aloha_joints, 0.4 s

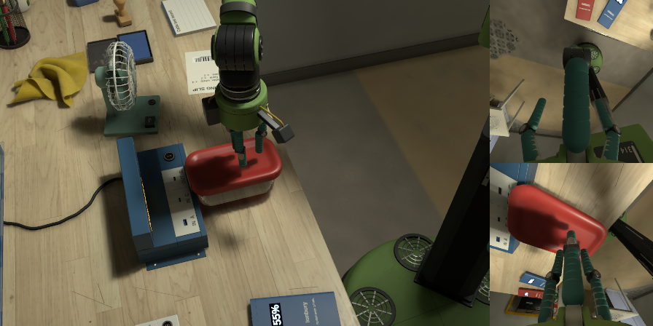R joints 4 94 -34 115 -97 62 -82, 318 -430 1008, -2 3 -100, -96 -28 1, 36. L joints 110 12 -89 79 -72 98 -111, 477 -2 1290, 0 0 -100, 0 -100 0, 102. Torso joints 909. Camera 887 -85 1761, -55 -34 -76, -50 87 -2
[1.915, 0.202, -1.550, 1.382, -1.254, 1.718, -1.934, 1.00, 0.077, 1.647, -0.600, 2.005, -1.693, 1.075, -1.426, 0.35, 0.909]

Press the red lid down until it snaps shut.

[1.915, 0.201, -1.551, 1.379, -1.254, 1.718, -1.935, 1.00, 0.083, 1.528, -0.578, 1.886, -1.778, 1.118, -1.480, 0.25, 0.909]
